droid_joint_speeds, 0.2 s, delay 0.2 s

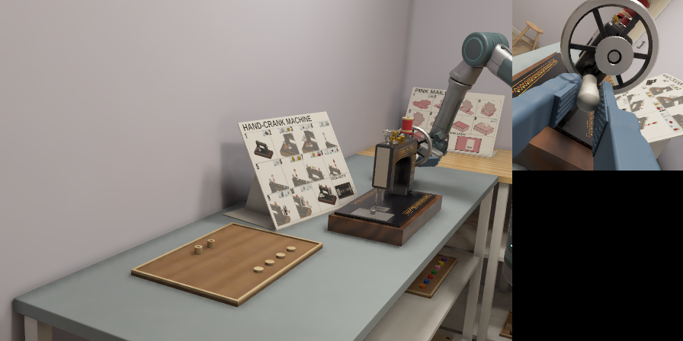R joints 57 57 103 61 101 -4, 430 -223 149, 43 90 2, 84 -40 37, 19. Torso joints 167. Base. Camera 734 1696 521, 9 -97 -23, -99 -10 5

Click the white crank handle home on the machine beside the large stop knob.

[0.05, 0.02, -0.08, -0.06, 0.05, 0.02, 0.63, 0.000, 0.000, 0.000, 0.00]
